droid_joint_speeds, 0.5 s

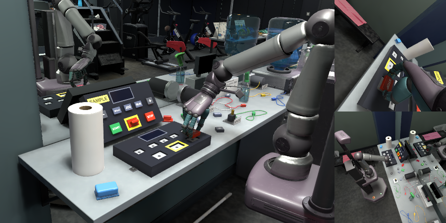R joints 21 -3 11 124 46 58 -117, 379 61 68, 17 -4 -98, 19 98 0, 39, tips 15 19 124, 24 73 126, 6 73 125, -10 42 56, -22 42 51. Torso joints 477. Base. Camera -30 942 514, 48 -80 -36, -85 -53 5

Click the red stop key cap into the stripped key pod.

[-0.01, 0.04, 0.00, 0.03, 0.02, -0.05, -0.06, 0.75, 0.000, 0.000, 0.000, 0.000, 0.000, 0.000, 0.000, 0.000, 0.000, 0.000, 0.000, 0.000, 0.000, 0.000, 0.000, 0.000, 0.000, 0.000, 0.000]
